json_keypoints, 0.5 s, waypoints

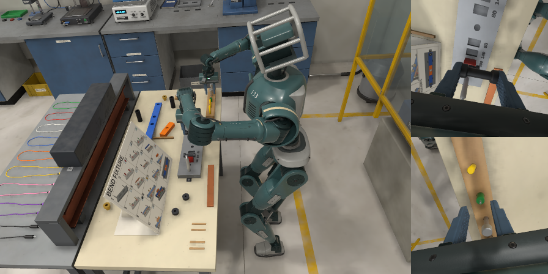R 349 -390 92, -1 0 -100, 100 0 -1, 36. L 413 59 175, -1 1 -100, -100 0 1, 55. Base. Camera 204 1107 1099, 10 -73 -67, -99 -6 -9
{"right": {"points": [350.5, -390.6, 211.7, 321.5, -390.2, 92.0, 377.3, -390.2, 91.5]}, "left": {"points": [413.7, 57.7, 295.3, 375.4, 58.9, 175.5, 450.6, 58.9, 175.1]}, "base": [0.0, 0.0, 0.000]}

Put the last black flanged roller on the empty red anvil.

{"right": {"points": [349.4, -390.5, 212.3, 320.3, -390.0, 92.6, 376.1, -390.0, 92.0]}, "left": {"points": [429.5, -60.6, 285.3, 397.2, -60.4, 165.2, 462.7, -60.2, 165.4]}, "base": [0.2, -0.2, 0.000]}
